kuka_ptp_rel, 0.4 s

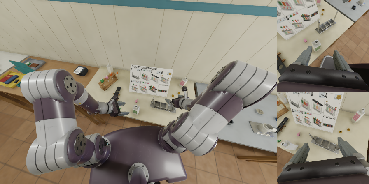R joints 51 -8 41 136 114 38 9, 322 -314 1115, 68 5 -73, 14 -99 6, 94. L joints 3 -2 48 128 97 45 8, 302 47 1091, 21 -69 -69, -96 -28 0, 70. Torso joints 845. Base. Camera 11 -10 1709, 56 -8 -82, -14 -99 0

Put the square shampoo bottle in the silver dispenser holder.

R: PTP_REL {A1 4.29, A2 9.48, A3 -4.20, A4 -11.36, A5 -0.99, A6 -3.78, A7 8.17}
L: PTP_REL {A1 -8.09, A2 14.81, A3 8.98, A4 -19.04, A5 12.30, A6 4.97, A7 -6.10}
L: GRIP(56.0)
